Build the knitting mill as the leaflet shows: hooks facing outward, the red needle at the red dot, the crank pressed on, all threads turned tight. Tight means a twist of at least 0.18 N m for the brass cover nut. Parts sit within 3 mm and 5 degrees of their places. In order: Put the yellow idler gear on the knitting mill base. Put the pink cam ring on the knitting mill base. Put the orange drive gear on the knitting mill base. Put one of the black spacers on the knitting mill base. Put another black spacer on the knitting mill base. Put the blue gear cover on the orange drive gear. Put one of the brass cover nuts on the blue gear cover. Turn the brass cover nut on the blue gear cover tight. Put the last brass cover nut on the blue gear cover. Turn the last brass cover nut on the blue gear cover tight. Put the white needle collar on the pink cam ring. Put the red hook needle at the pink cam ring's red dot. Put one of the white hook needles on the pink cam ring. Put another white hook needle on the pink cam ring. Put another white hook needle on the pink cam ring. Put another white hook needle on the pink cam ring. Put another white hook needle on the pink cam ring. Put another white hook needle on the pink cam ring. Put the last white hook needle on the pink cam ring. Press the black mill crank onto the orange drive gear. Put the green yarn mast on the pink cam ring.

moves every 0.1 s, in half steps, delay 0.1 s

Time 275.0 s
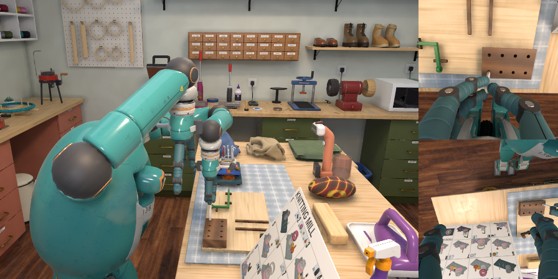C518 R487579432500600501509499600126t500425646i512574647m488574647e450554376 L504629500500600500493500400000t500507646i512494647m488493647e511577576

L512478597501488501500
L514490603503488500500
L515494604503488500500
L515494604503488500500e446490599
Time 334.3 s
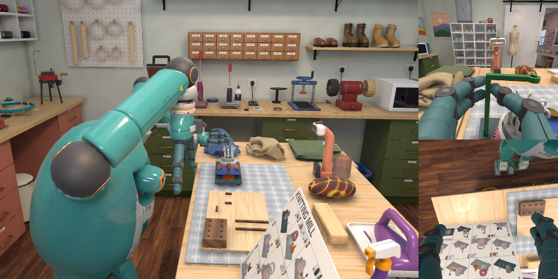C518 R487579432500600501509499600126t500425646i512574647m488574647e449554376 L523625643600503497497506400003t500510645i512490647m488490647e426560637

L499500501t500501500i500499500m500499500
Lt500502500i500498500m500498500
Lt500503500i500497500m500497500
Lt500504500i500496500m500496500
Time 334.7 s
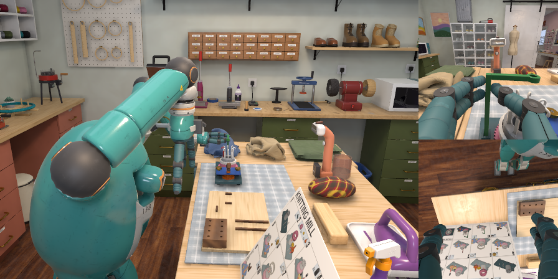C518 R487579432500600501509499600126t500425646i512574647m488574647e449554376 L523625643600503497497506400008t500513646i512488647m488488647e426560637

Lt500509500i500491500m500491500
hold
hold
hold
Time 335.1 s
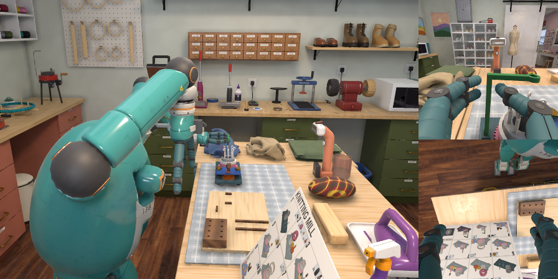C518 R487579432500600501509499600126t500425646i512574647m488574647e449554376 L523625643600503497497506400024t500521646i512480647m488480647e426560637

Lt500501500
hold
L497500500
L487500501
L472500501
L456498502
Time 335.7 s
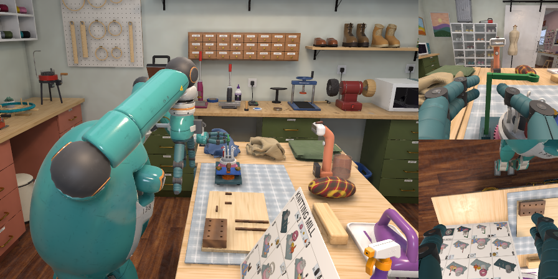C518 R487579432500600501509499600126t500425646i512574647m488574647e449554376 L521625643600503497497506400026t500522646i512479647m488479647e424559636

L445492498t500504500i500497500m500497500
L440474490t500512500i500488500m500488500e447470477
L440458484t500503500i500497500m500497500
L453462483t500509500i500491500m500491500
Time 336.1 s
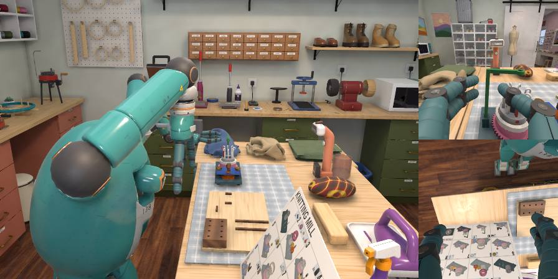C518 R487579432500600501509499600126t500425646i512574647m488574647e449554376 L509621642600503497497506400038t500528646i512473647m488474647e414553632

L471474488t500510500i500490500m500490500
L488488495
hold
hold
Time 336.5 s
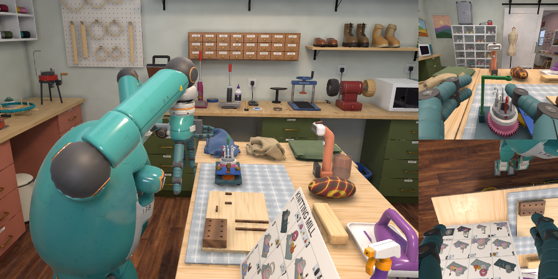C518 R487579432500600501509499600126t500425646i512574647m488574647e449554376 L503616640600503497497506400056t500538646i512464647m488464647e410550629

hold
hold
hold
hold
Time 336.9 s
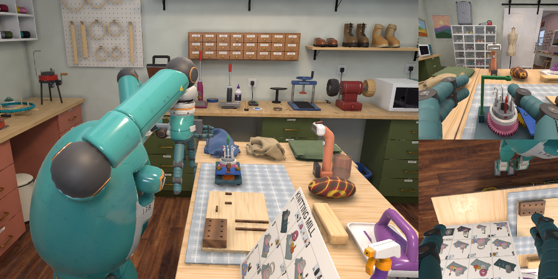C518 R487579432500600501509499600126t500425646i512574647m488574647e449554376 L503617640600503497497506400059t500539646i512462647m488463647e410550629

hold
hold
hold
hold
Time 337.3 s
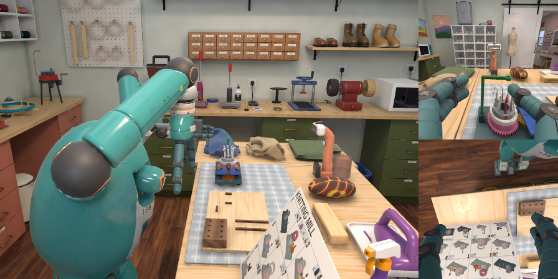C518 R487579432500600501509499600126t500425646i512574647m488574647e449554376 L503617640600503497497506400059t500539646i512462647m488463647e410550629

done
